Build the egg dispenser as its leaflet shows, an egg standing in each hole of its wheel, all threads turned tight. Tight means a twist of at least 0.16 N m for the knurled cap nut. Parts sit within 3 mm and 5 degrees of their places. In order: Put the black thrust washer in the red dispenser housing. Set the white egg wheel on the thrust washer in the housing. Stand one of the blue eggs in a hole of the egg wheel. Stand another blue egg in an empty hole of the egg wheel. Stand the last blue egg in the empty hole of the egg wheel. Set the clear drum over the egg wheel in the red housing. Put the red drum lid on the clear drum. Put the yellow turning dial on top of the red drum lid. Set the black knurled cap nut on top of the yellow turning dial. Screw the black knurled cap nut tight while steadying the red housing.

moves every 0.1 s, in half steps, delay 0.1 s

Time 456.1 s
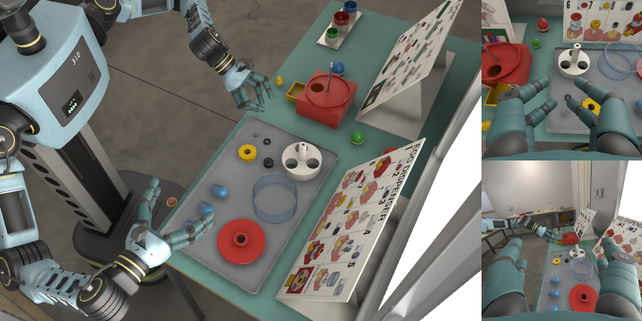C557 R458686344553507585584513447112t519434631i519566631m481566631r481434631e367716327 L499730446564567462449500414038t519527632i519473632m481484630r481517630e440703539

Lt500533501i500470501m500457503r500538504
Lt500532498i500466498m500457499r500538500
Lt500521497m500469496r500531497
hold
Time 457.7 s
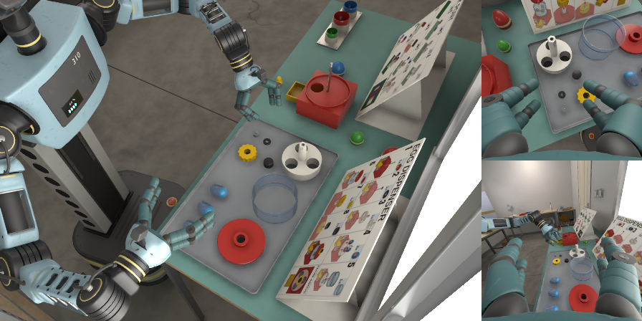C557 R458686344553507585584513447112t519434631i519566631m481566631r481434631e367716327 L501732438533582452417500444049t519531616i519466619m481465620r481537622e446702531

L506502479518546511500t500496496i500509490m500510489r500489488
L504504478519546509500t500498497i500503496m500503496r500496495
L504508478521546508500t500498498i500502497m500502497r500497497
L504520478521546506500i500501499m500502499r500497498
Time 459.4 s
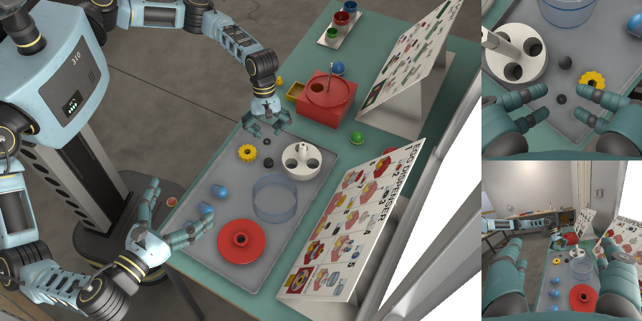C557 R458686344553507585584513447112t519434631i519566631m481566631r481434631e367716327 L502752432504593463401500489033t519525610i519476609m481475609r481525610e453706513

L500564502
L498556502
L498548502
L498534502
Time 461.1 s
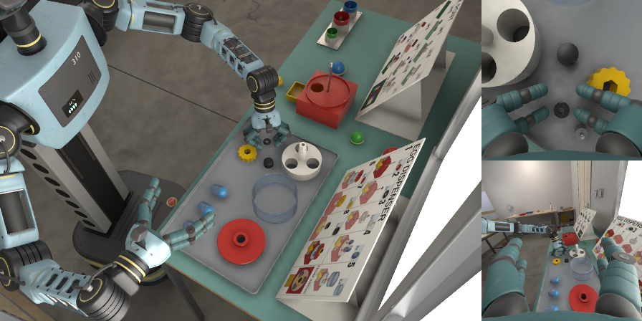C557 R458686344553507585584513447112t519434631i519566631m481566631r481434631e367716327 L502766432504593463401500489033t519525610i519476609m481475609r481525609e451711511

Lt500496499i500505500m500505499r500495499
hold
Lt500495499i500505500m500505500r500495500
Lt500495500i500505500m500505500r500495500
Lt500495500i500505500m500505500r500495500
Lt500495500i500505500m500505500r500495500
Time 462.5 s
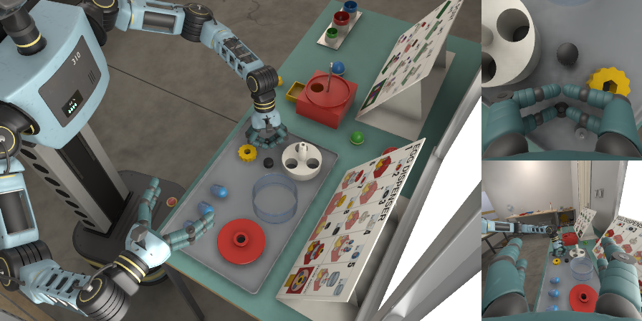C557 R458686344553507585584513447112t519434631i519566631m481566631r481434631e367716327 L502766432504593463401500489000t519507609i519492609m481486610r481514610e451711511

L498500502t500500498i500502497m500505497r500495497
L498500502t500500499i500501498m500504498r500496498
Lt500499499i500502498m500505497r500495497
Li500501500m500504498r500496498
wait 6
L500494502
L498486502
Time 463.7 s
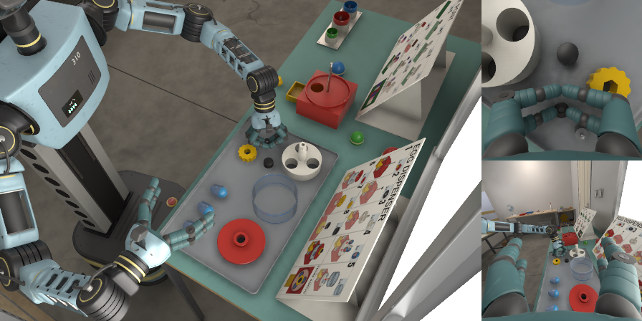C557 R458686344553507585584513447112t519434631i519566631m481566631r481434631e367716327 L502766432504593463401500489000t519507608i519493608m481486610r481514610e451711511

L500478502
L498474502
L498470502
L498466502
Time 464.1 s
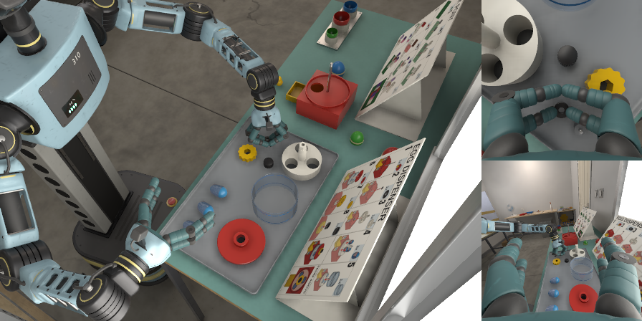C557 R458686344553507585584513447112t519434631i519566631m481566631r481434631e367716327 L502763432504593463401500489000t519507608i519493608m481486610r481514610e451709512

L498462502
L500464502
L500472502
hold
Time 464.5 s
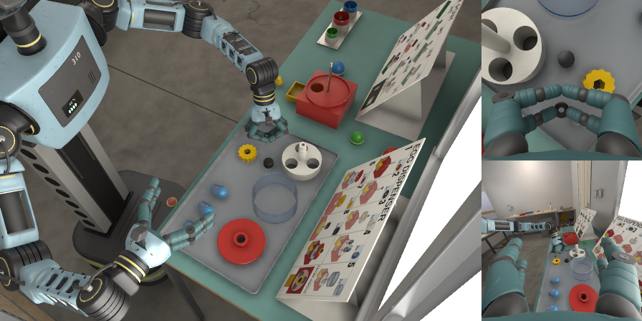C557 R458686344553507585584513447112t519434631i519566631m481566631r481434631e367716327 L502757432504593463401500489000t519507608i519493608m481486610r481514610e452708512

hold
hold
hold
L481502515
L466506528
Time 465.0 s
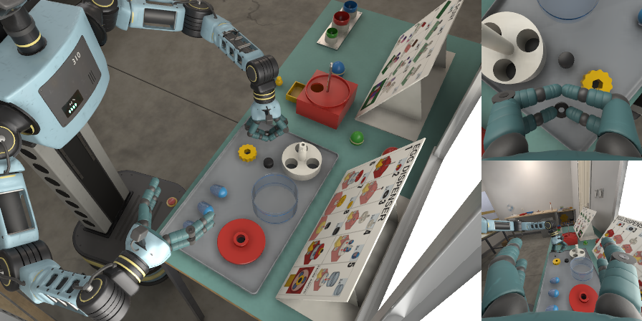C557 R458686344553507585584513447112t519434631i519566631m481566631r481434631e367716327 L502757432504593463401500489000t519507608i519493608m481486610r481514610e452707512

L454510540
L452510542
L464508532
L478504518
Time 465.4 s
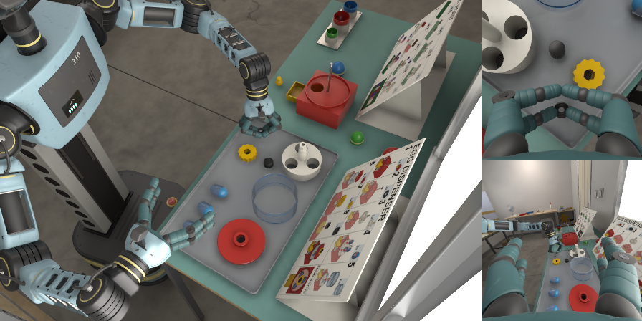C557 R458686344552507585584513447112t519434631i519566631m481566631r481434631e367716327 L496758438505593463401500489000t519507608i519493608m481486610r481514610e448708521

hold
L495500503
hold
hold
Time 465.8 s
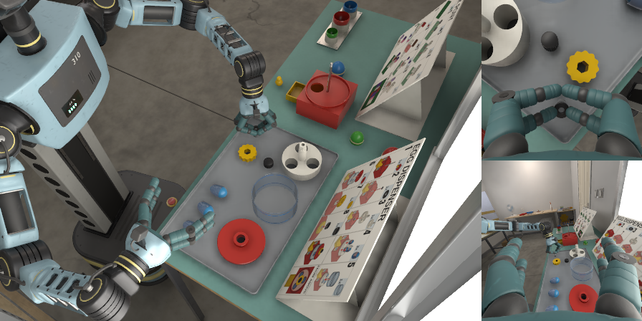C557 R458686344553507585584513447112t519434631i519566631m481566631r481434631e367716327 L494759439504593463401500489000t519507608i519493608m481486610r481514610e448708523

L498510502
L498518502
L498522502
L498520502
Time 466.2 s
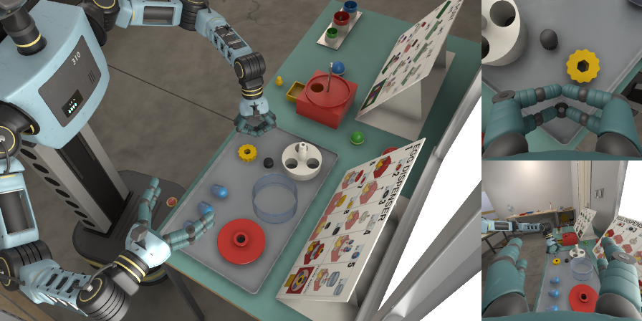C557 R458686344553507585584513447112t519434631i519566631m481566631r481434631e367716327 L494761439504593463401500489000t519507608i519493608m481486610r481514610e448709522

L498516502
L498514502
hold
hold
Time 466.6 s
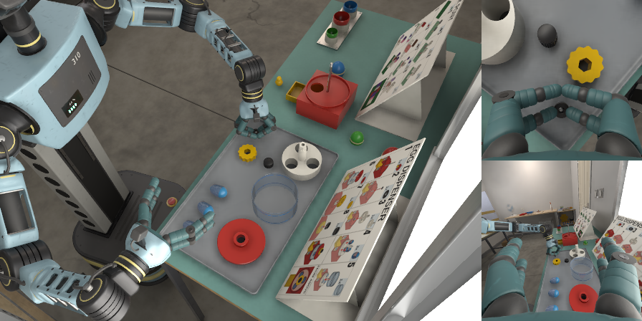C557 R458686344553507585584513447112t519434631i519566631m481566631r481434631e367716327 L494763439504593463401500489000t519507608i519493608m481486610r481514610e447710522

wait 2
Lt500501500
Lt500505501i500496501m500500499r500500499
Lt500513502i500487502m500493500r500507500
Lt500517502i500482502m500488501r500512501
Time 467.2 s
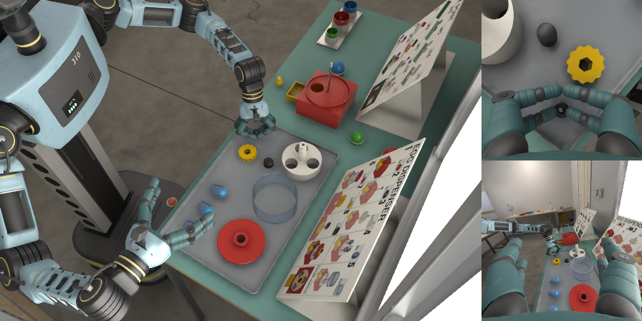C557 R458686344553507585584513447112t519434631i519566631m481566631r481434631e367716327 L494763439504593463401500489005t519511609i519490609m481485609r481514610e447710522

Lt500515501i500484501m500488501r500512501
Lt500509501i500490501
hold
hold
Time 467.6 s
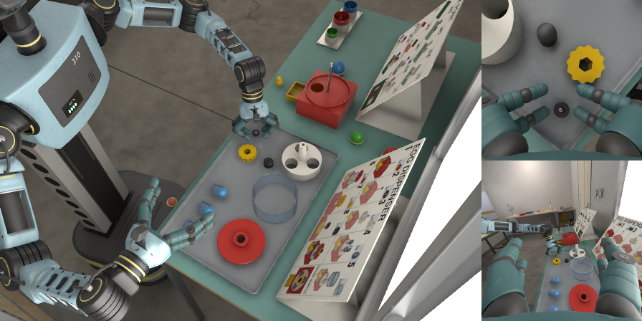C557 R458686344553507585584513447112t519434631i519566631m481566631r481434631e367716327 L494763439504593463401500489036t519526611i519474611m481474610r481526611e447710522

hold
L500496502
L500488500
L500466500
L498444502
L498424502
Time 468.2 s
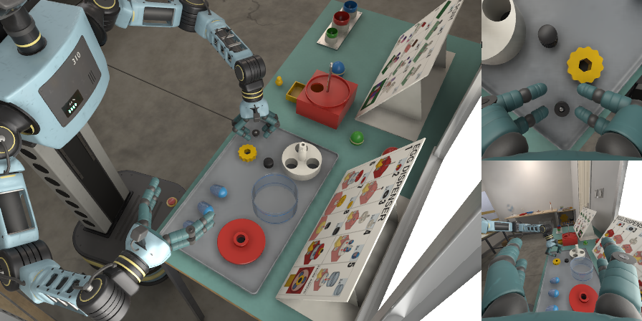C557 R458686344553507585584513447112t519434631i519566631m481566631r481434631e367716327 L494761439504593463401500489036t519526611i519474611m481474610r481526611e448709522

L498414502e514464503
L500416502e514466499
L498428502
L498450502
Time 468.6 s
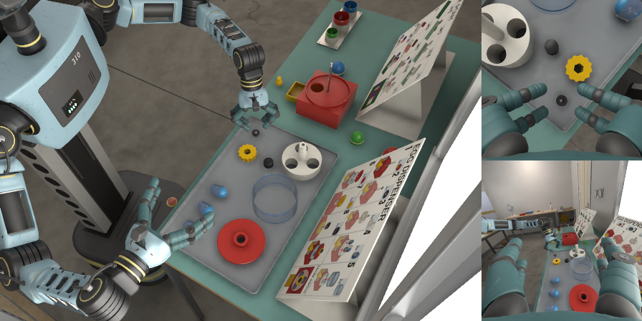C557 R458686344553507585584513447112t519434631i519566631m481566631r481434631e367716327 L494748439504593463401500489036t519526611i519474611m481474610r481526611e449704523

hold
hold
hold
hold
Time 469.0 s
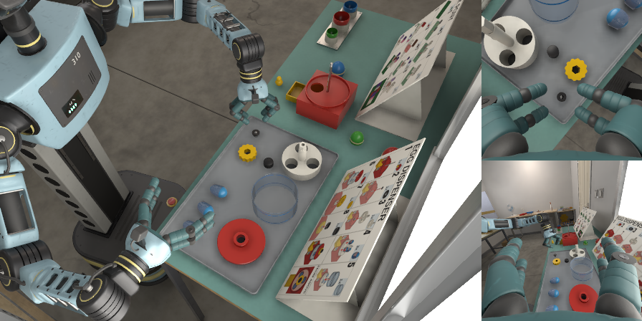C557 R458686344553507585584513447112t519434631i519566631m481566631r481434631e367716327 L494743439504593463401500489036t519526611i519474611m481474610r481526611e450703523

hold
Lt500502502i500498502m500498502r500502502
Lt500510511i500489511m500490511r500510511
Lt500523518i500475519m500475519r500525519
Lt500532517i500466518m500466518r500534518
Lt500527510i500470511m500470511r500530511
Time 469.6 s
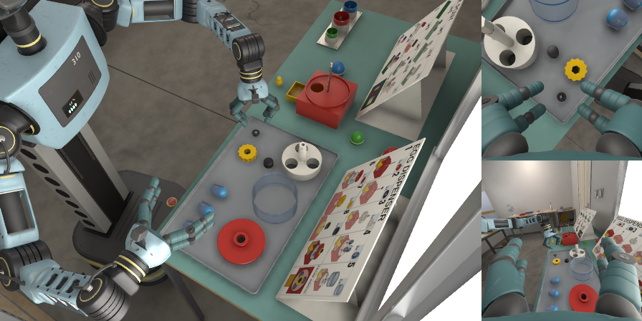C557 R458686344553507585584513447112t519434631i519566631m481566631r481434631e367716327 L494743439504593463401500489065t519542625i519460624m481460624r481540624e450703523

Li500483504m500483504r500517504
Lt500508500i500491500m500491500r500509500
Lt500504500i500496500m500496500r500504500
hold
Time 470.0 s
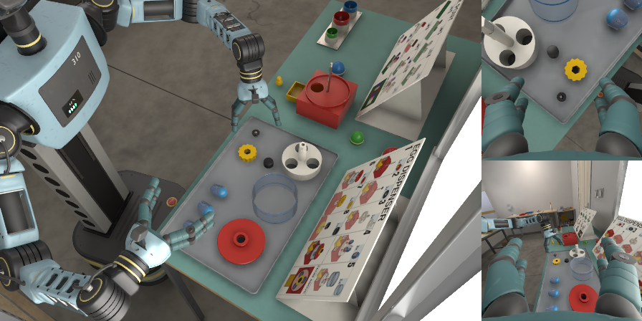C557 R458686344553507585584513447112t519434631i519566631m481566631r481434631e367716327 L494743439504593463401500489112t519566631i519435631m481435631r481565631e450703523

L500500502498498500500t500488500i500512500m500513500r500487500
L499500504494492499500t500488500i500512500m500513500r500487500
L499502504488486498500t500489500i500511500m500512500r500488500
L499504506484478497500t500490499i500510499m500511499r500489499
L501506508481474494500t500489500i500511500m500512500r500488500
